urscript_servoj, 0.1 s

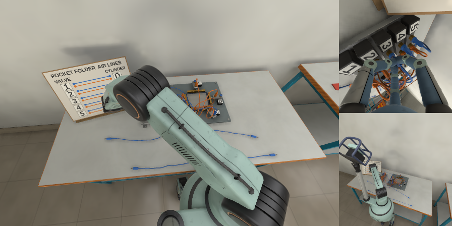R joints -47 58 80 -58 61 134, 505 306 884, 47 -53 -71, 49 -52 70, 1, tips 0 -5 141, 10 3 144, -10 3 144. Torso joints 315. Base. Head -5 60. Camera 35 204 1551, 50 -4 -87, -9 -100 0
servoj([-0.8257, 1.0196, 1.3959, -1.0050, 1.0726, 2.3421])
rq_move(253)
set_thumb([0.000, -0.005, 0.141])
set_index([0.010, 0.003, 0.144])
set_middle([-0.010, 0.003, 0.144])
set_torso([0.315])
set_base([0.000, 0.000, 0.0000])
set_head([-0.0867, 1.0456])

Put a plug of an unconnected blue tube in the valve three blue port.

servoj([-0.8170, 1.0154, 1.4027, -0.9917, 1.0484, 2.3324])
rq_move(255)
set_thumb([0.000, -0.002, 0.140])
set_index([0.003, 0.000, 0.141])
set_middle([-0.003, 0.000, 0.141])
